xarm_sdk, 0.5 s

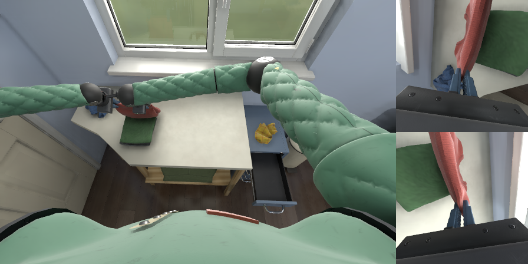R 717 269 962, 50 -2 -86, 86 -3 50, 7. L 722 427 962, 50 -2 -87, -87 3 -50, 7. Base. Head 0 57. Camera 135 8 1634, 53 0 -85, 0 -100 0
right.set_servo_cartesian([716.6, 268.8, 961.9, 149.8, 0.0, 88.0])
right.set_gripper_position(58)
left.set_servo_cartesian([721.6, 426.8, 962.1, -150.0, 0.1, -92.1])
left.set_gripper_position(56)
base.move(0.0, 0.0, 0.0)
head.move(-0.1, 57.3)

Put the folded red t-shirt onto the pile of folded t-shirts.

right.set_servo_cartesian([665.0, 270.2, 917.1, 140.6, 0.0, 88.0])
right.set_gripper_position(33)
left.set_servo_cartesian([670.9, 428.2, 916.8, -140.8, -0.1, -92.1])
left.set_gripper_position(44)
base.move(-0.1, 0.0, 0.0)
head.move(0.0, 57.3)
